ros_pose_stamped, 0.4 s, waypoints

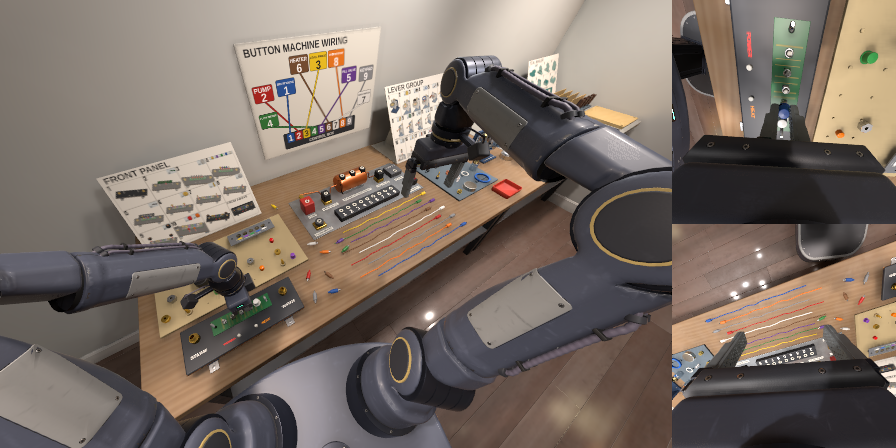R 380 -367 355, 0 0 -100, 0 100 0, 110. L 357 140 80, 0 0 -100, 97 24 0, 15. Base. Camera 46 -25 704, 62 -20 -75, -31 -95 0
right_pose: {position: {x: 0.3804, y: -0.3667, z: 0.3552}, orientation: {x: 0.000, y: -1.000, z: -0.001, w: 0.001}}
right_gripper: {position: 0.1100}
left_pose: {position: {x: 0.3570, y: 0.1400, z: 0.0799}, orientation: {x: -0.617, y: -0.787, z: 0.000, w: 0.001}}
left_gripper: {position: 0.0146}
base: {forward: 0.0000, left: 0.0000, turn_left: 0.000}

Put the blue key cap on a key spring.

right_pose: {position: {x: 0.3803, y: -0.3666, z: 0.3553}, orientation: {x: 0.000, y: -1.000, z: 0.000, w: 0.001}}
left_pose: {position: {x: 0.3572, y: 0.1404, z: 0.0698}, orientation: {x: -0.617, y: -0.787, z: -0.001, w: 0.000}}
left_gripper: {position: 0.0000}
